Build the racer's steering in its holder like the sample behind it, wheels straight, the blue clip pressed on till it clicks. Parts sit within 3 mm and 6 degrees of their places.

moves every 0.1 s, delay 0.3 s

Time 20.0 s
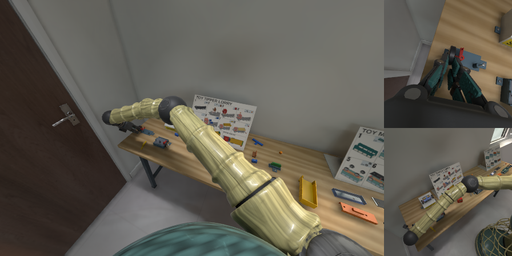C539 R396656437525583550591498458011e485564361 E484540

R534482469
R540491465
R541497464499501500500
R541501463
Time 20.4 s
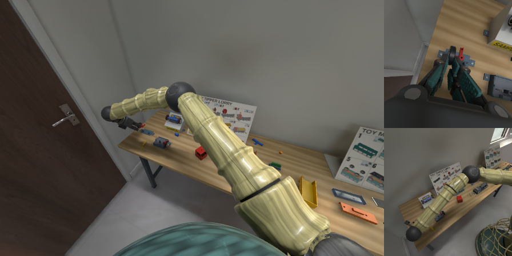C539 R403645430523583551591501459011e498548365 E484540

R539502464
R533505471
R524509479
R513512489
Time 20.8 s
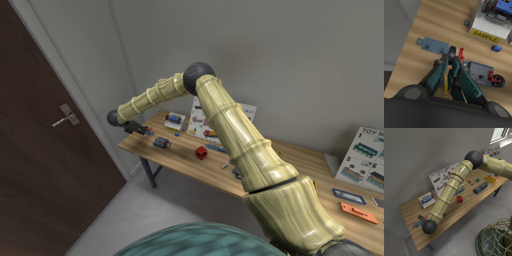C539 R418644416522583552591501459011e510539367 E484540

R504511495
R500508498
R500505499
hold
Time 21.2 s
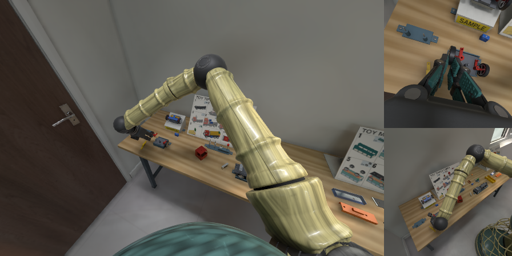C539 R429647407523583551591501458011e517535368 E484540

R500501500
hold
hold
R500500500
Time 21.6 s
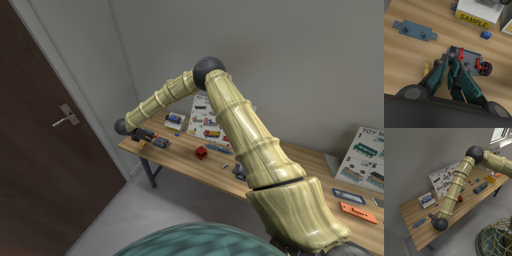C539 R429649406523583550591500458011e516536368 E484540

hold
hold
R500500500
R499501500
R499502500500501499500
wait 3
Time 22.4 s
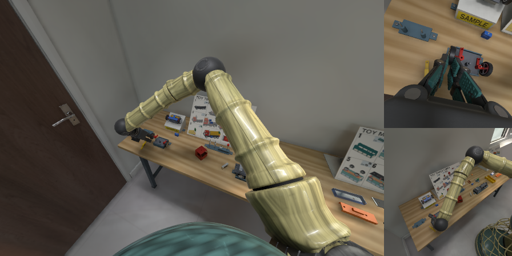C539 R429650407523583550591500458011e515537368 E484540

hold
R500500500
hold
hold
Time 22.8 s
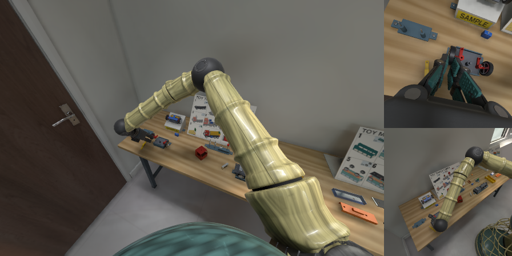C539 R429650406524583550590500457011e515537368 E484540

hold
R500501500
R500502500501500500500
R500504500
R500505499
R500508499
R500511500
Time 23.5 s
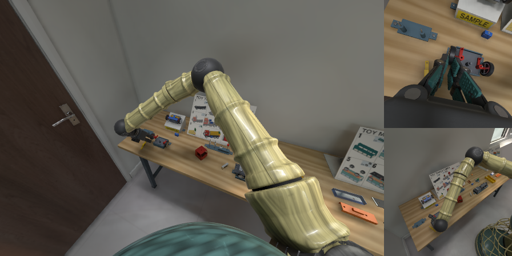C539 R429651407524583551590500457011e515537368 E484540

R500513500
R500510500
hold
R499501500
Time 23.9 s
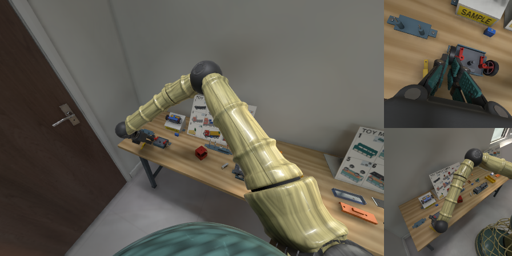C539 R429655407525583551590500457011e514539369 E484540

hold
hold
R500500500500500500511
hold
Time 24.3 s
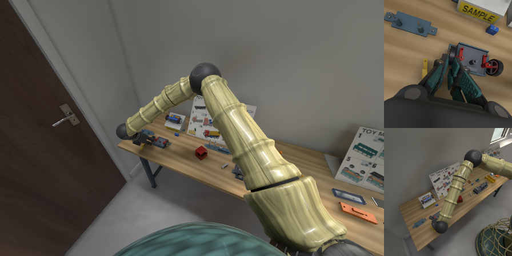C539 R429657407525583551590500457011e513541369 E484540

hold
hold
hold
hold
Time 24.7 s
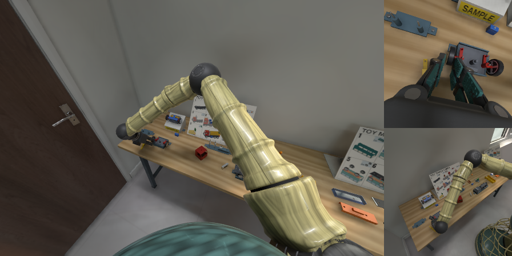C539 R429657407525583551590500457022e513541369 E484540

R498493496
R495487493498500501500
R490486494492497502500
R487490498484493504500
R486494503478491506500
R487496505475489507506
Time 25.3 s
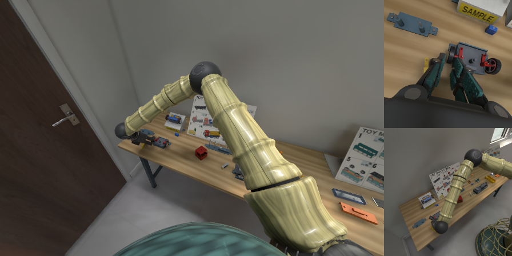C539 R427654405523584549590500457022e515539369 E484540

R487498504476488508500
R487498504478489509500
R488499504483492507500
R490501504488495505500
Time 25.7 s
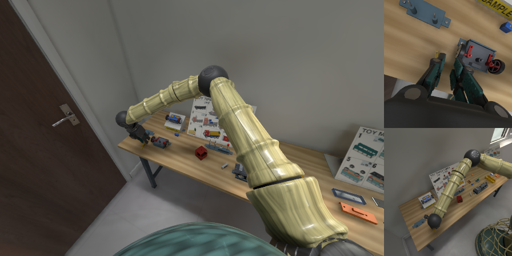C539 R421651406511597522596496472026e525548374 E484540

R492504502494497503500
R495505501
R497505501
R499504500
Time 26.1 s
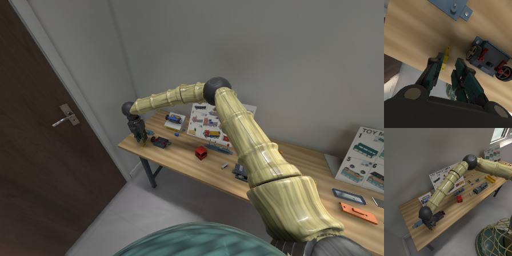C539 R416651407500600501598500482028e527558376 E484540

hold
R500501500
hold
hold
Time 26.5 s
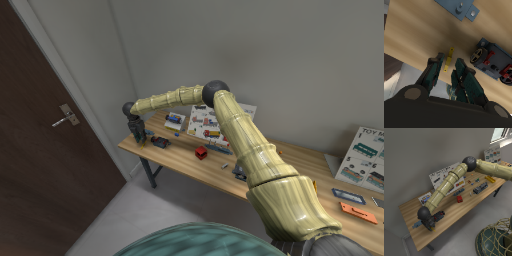C539 R416653408500600500599500483028e526559376 E484540

hold
R500505498500500500493
R501512497
R501518497
R500521498499499500500
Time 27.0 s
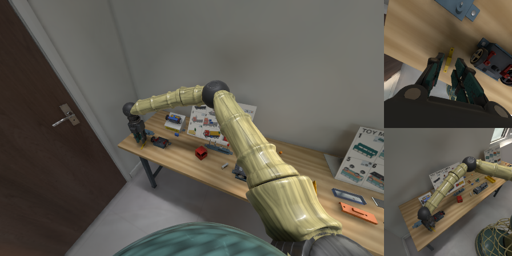C539 R415654408500600501599500483028e526559376 E484540

R500518498
R500512499
hold
hold
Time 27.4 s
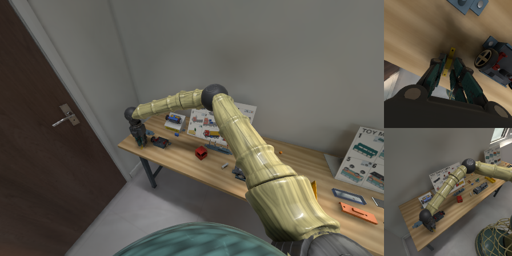C539 R416662406500600499599500484021e525564377 E484540

R500500500500500500479
hold
hold
hold
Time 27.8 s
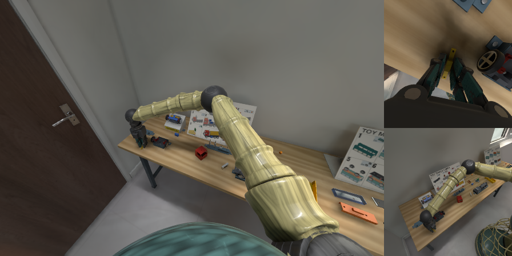C539 R416663407500600500599500484021e525564377 E484540

hold
hold
R500491500
R501481500501499500500
R505470501502491501500
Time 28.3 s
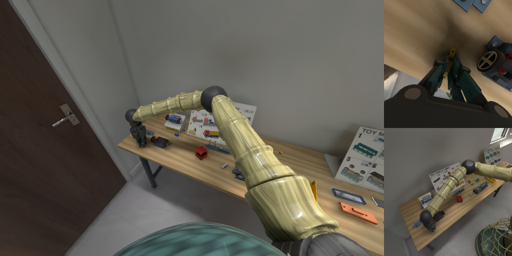C539 R416663407500600500599500484011e525565377 E484540

R509463501504482502500
R514462503505476503500
R516466504505473503500
R519472505504472501500
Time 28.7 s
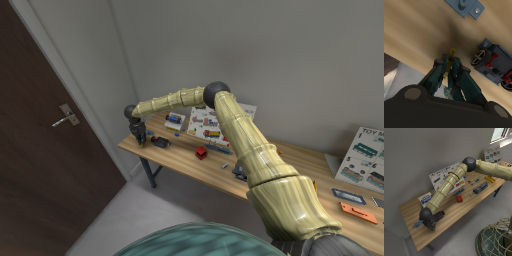C539 R417654407499600502600501493011e527560377 E484540

R522477506503471499500
R526484506502471498500
R530491506501471497500
R532499507500471497500
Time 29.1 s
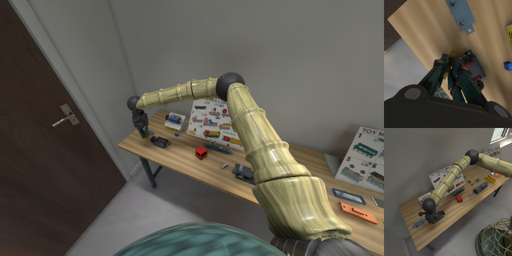C539 R426639409494599508592502538011e542550377 E484540

R532506507499471496500
R529515506497472495500
R523522504496475495500e512519503
R516525503496481496500
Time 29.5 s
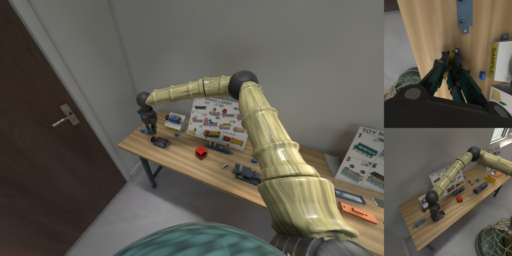C539 R439638412495600507567498574011e555551377 E484540

R509524502498487498500
R504517501500493499500
R502511500
R501505500
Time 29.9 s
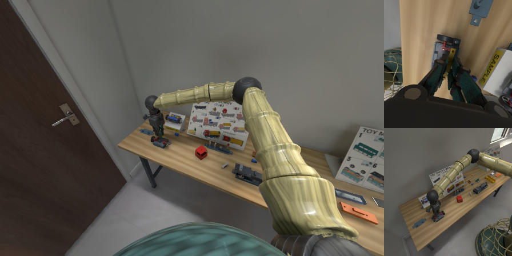C539 R447647413499600501543500590011e558558378 E484540

R500503500
R500502500
hold
hold
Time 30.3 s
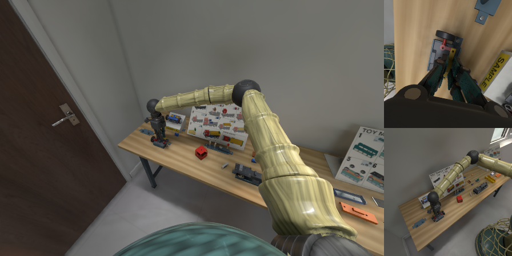C539 R448651413500600501541499591011e558559379 E484540

hold
R500502500
R501504500
R501505500
R501504500
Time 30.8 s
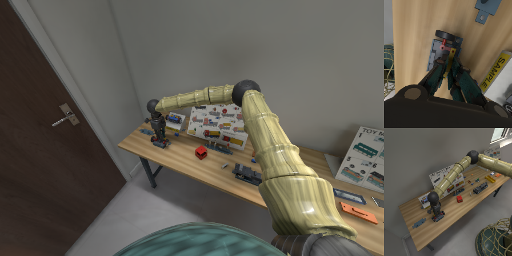C539 R448651413500600501541499591011e558559379 E484540

hold
hold
hold
hold
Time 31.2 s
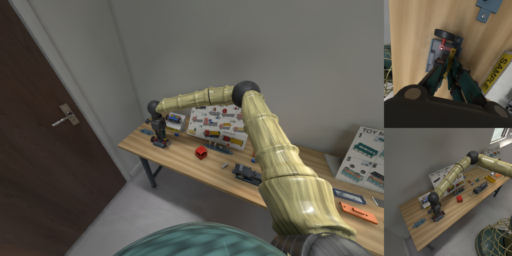C539 R448653413500600501541499591011e558560379 E484540

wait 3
R500501500499501500500
hold
R500503500500500500500
R500503500
R500504499
R500504500
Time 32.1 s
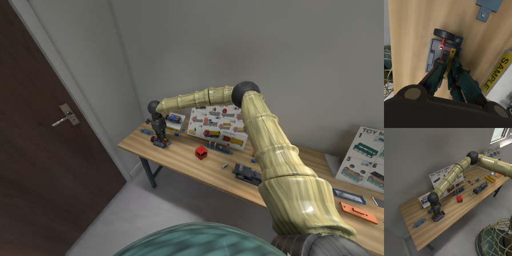C539 R448654414500600500542500591011e558561379 E484540

R499503500
R499501500
hold
hold
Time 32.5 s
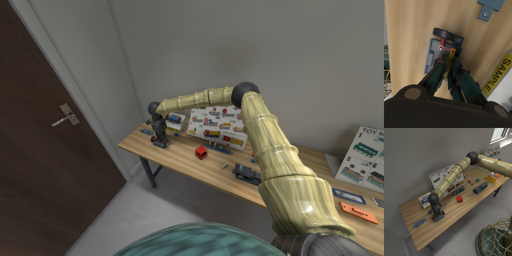C539 R448656414500600501542500591011e558562379 E484540

R500500499500500500510
R500500500500500500504
R500499500
hold
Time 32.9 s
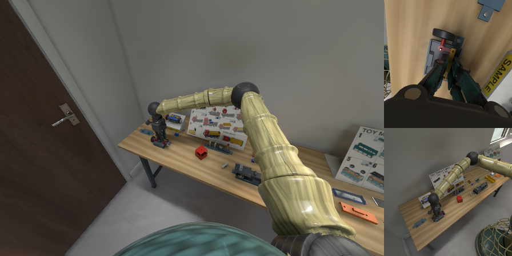C539 R448656414500600501542500591011e558562379 E484540

hold
hold
hold
hold
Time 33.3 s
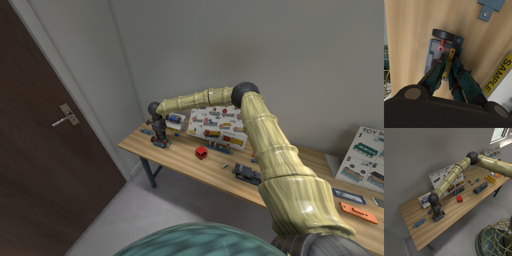C539 R448656413500600501542500591015e558562379 E484540

R500494500
R500488500
R501477500500501500500
R504470498500503500500
R516465496502510501500
R531467494504516503500
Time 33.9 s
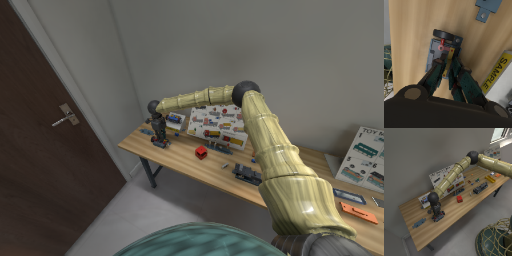C539 R448650413500600501542500591015e559559379 E484540

R543476492506520505500e555482489
R546489491507520506500e556486487
R530498494505513504500e532481489
R510499498502505501500e504472492
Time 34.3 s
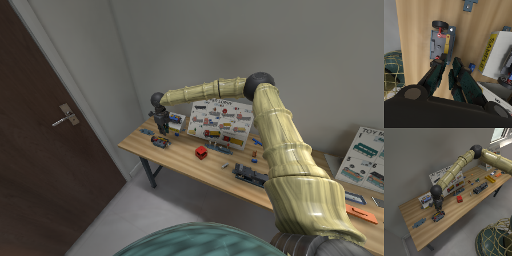C539 R457638412497600506557497582015e568551377 E484540

Re488470494
Re485470494
Re485470493
Re484469492
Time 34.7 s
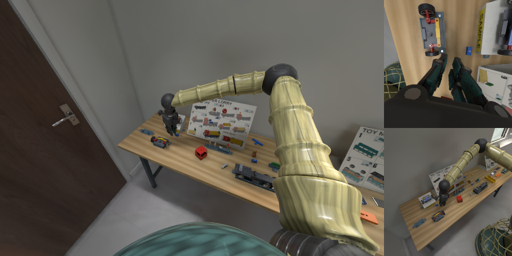C539 R468637409493599513569495572015e582543372 E484540

Re483470491
Re482471491
Re481472490
Re480474490
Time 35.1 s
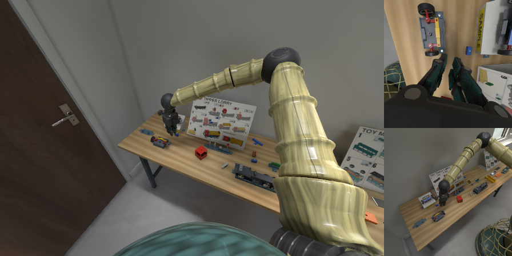C539 R468637409494599512569495572015e575530369 E484540

Re479475489
Re478475489
Re478476488
Re477478488
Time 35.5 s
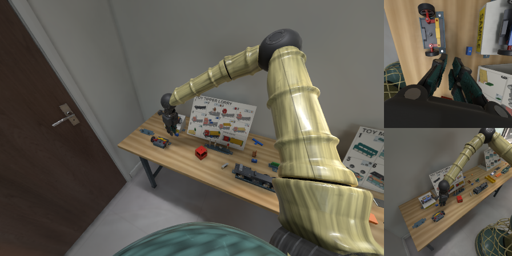C539 R468637410494599512569495572015e565515364 E484540

Re477480488
R506499498501503501517e482477485
R526499495506513505500e494466476
R543499492510521508500e497457467
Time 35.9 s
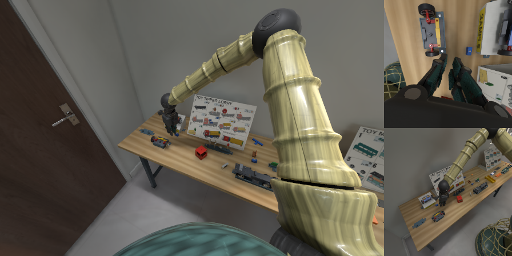C539 R468637410494599512569495572015e555506359 E484540

R547499490510523509500e488456464
R541500491508521508500e468459461
R534500493507518507500e451465461
R528499494505515506500e444475465
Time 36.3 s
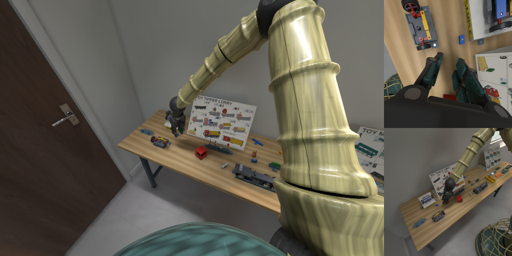C539 R482637407488596526585496552032e551490347 E484540

R524499495504513505500e438484468
R523500496503513504500e430493469
R524501495503514504500e428500469
R534499493504519507500e437505474
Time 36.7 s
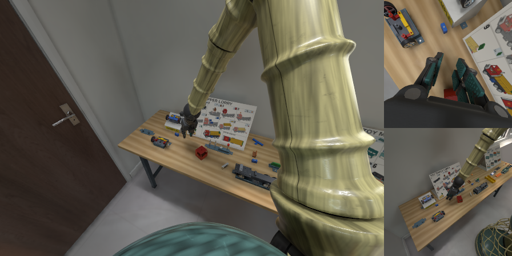C539 R494637405486592536595502532032e536480335 E484540

R546499492504525509500e457507483
R552499491501528510500e488502495
R552501490499529510500e514497505
R552500490498530510500e527494508
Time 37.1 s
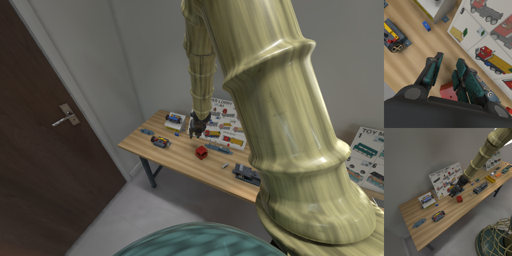C539 R511636401488589545599512503032e505479321 E484540

R551500489498530510500
R550500489498529510500
R549500490498529509500
R550501489499529509500
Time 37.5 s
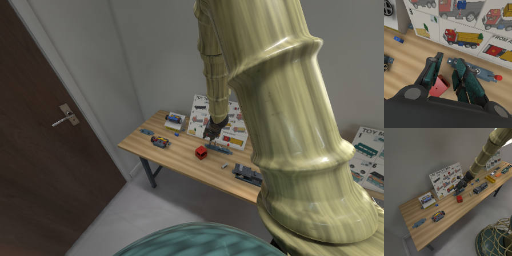C539 R533636397493588547588528461032e514477324 E484540

R550500489500529510500e529497506
R550500489500529510500e526498506
R551500490499530509500e523499505
R551500491498530509500e533498504
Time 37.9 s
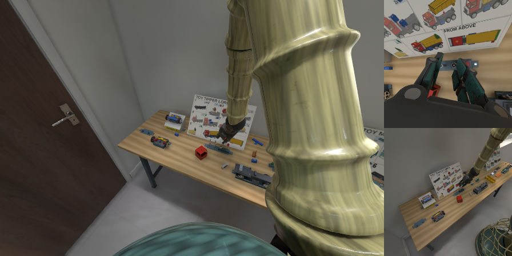C539 R551637392499588547563537432032e526475326 E484540

R551500491497529509500e545496501
R552500492494529509500
R551500494492528509500
R549500497491526508500
